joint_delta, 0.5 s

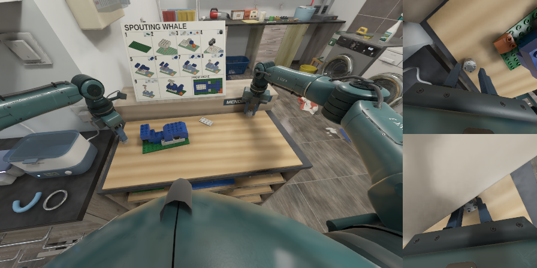R joints 83 34 -92 49 -90 82 -140, 610 -324 33, 0 0 -100, -41 -91 -1, 31. L joints 87 48 -95 89 88 -83 -4, 509 268 57, 0 0 -100, -71 -71 0, 41. Torso joints 399. Base. Head -7 48. Camera 107 -10 465, 66 -9 -74, -13 -99 0

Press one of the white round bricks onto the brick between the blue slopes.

R509503501506501509503469 B500500500 E500500
